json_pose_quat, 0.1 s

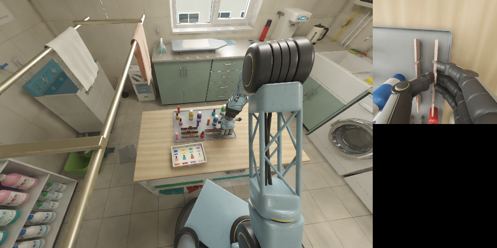R 614 272 51, 0 0 -100, -81 -59 0, 0, tips 0 -11 175, 30 10 178, 0 10 178, -30 10 178. Base. Head 31 53. Camera 4 242 875, 51 31 -80, 51 -86 0
{"arm": {"position": [0.614, 0.272, 0.051], "rotation": [0.000, 0.892, -0.451, 0.003], "gripper": 0.000, "thumb": [0.000, -0.011, 0.175], "index": [0.030, 0.010, 0.178], "middle": [0.000, 0.010, 0.178], "ring": [-0.030, 0.010, 0.178]}, "base": [0.000, 0.000, 0.000], "head": [0.539, 0.930]}

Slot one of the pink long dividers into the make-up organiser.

{"arm": {"position": [0.614, 0.272, 0.077], "thumb": [0.000, 0.016, 0.159], "index": [0.030, -0.005, 0.171], "middle": [0.000, -0.006, 0.171], "ring": [-0.030, -0.006, 0.171]}, "head": [0.537, 0.929]}
